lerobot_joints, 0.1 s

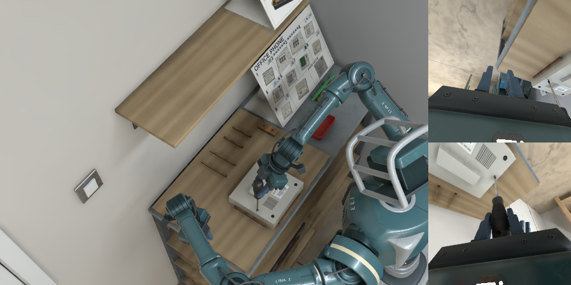R joints 130 7 -110 103 109 -47 37, 408 111 214, 29 38 -88, -82 58 -2, 33. L joints 103 52 -101 78 -70 107 37, 461 335 149, -33 -6 -94, 16 -99 0, 30. Torso joints 367. Base. Camera -26 770 1639, 38 -42 -82, -81 -59 -8
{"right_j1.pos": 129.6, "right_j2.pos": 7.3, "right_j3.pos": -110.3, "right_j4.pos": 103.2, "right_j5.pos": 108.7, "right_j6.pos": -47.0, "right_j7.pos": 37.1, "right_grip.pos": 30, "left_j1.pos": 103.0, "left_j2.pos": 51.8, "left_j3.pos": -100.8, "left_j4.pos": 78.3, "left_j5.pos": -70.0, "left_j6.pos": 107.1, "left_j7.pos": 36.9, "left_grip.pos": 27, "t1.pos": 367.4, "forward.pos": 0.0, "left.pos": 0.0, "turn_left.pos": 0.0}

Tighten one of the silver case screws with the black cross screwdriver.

{"right_j1.pos": 135.2, "right_j2.pos": 1.5, "right_j3.pos": -113.9, "right_j4.pos": 102.9, "right_j5.pos": 108.0, "right_j6.pos": -48.1, "right_j7.pos": 58.6, "right_grip.pos": 0, "left_j1.pos": 102.9, "left_j2.pos": 51.7, "left_j3.pos": -100.8, "left_j4.pos": 78.0, "left_j5.pos": -70.0, "left_j6.pos": 107.1, "left_j7.pos": 36.8, "left_grip.pos": 27, "t1.pos": 367.2, "forward.pos": 0.0, "left.pos": -0.1, "turn_left.pos": 0.0}
